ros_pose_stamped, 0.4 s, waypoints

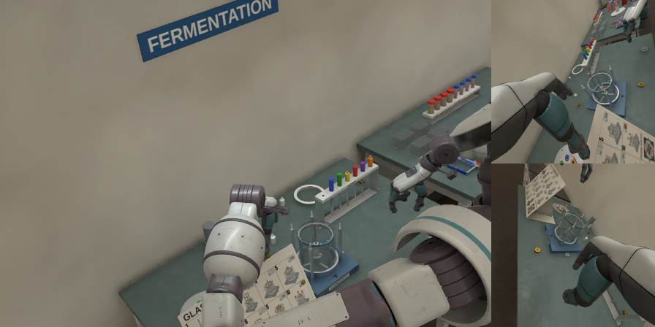R 491 -294 196, 1 0 -100, 63 77 1, 35, tips 21 20 153, 22 96 155, 9 54 93. L 609 211 328, 1 1 -100, -67 74 0, 119, tips 21 14 152, 30 -130 154, 6 -130 154. Base. Camera -360 892 1378, 70 -46 -55, -61 -79 -12
right_pose: {position: {x: 0.4910, y: -0.2944, z: 0.1965}, orientation: {x: 0.337, y: 0.942, z: 0.003, w: 0.003}}
right_gripper: {position: 0.0346}
right_thumb: {thumb_x: 0.0211, thumb_y: 0.0199, thumb_z: 0.1531}
right_index: {index_x: 0.0216, index_y: 0.0958, index_z: 0.1548}
right_middle: {middle_x: 0.0088, middle_y: 0.0540, middle_z: 0.0931}
left_pose: {position: {x: 0.6095, y: 0.2113, z: 0.3282}, orientation: {x: -0.358, y: 0.934, z: 0.002, w: 0.004}}
left_gripper: {position: 0.1190}
left_thumb: {thumb_x: 0.0215, thumb_y: 0.0136, thumb_z: 0.1519}
left_index: {index_x: 0.0299, index_y: -0.1296, index_z: 0.1536}
left_middle: {middle_x: 0.0058, middle_y: -0.1301, middle_z: 0.1545}
base: {forward: 0.0000, left: 0.0000, turn_left: 0.000}

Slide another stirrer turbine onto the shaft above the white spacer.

right_pose: {position: {x: 0.4534, y: -0.3709, z: 0.1391}, orientation: {x: 0.341, y: 0.940, z: 0.009, w: 0.002}}
right_gripper: {position: 0.0340}
right_thumb: {thumb_x: 0.0213, thumb_y: 0.0201, thumb_z: 0.1531}
right_index: {index_x: 0.0216, index_y: 0.0959, index_z: 0.1548}
right_middle: {middle_x: 0.0081, middle_y: 0.0545, middle_z: 0.0922}
left_pose: {position: {x: 0.6100, y: 0.2113, z: 0.3283}, orientation: {x: -0.358, y: 0.934, z: 0.003, w: 0.004}}
base: {forward: -0.0001, left: -0.0005, turn_left: 0.000}
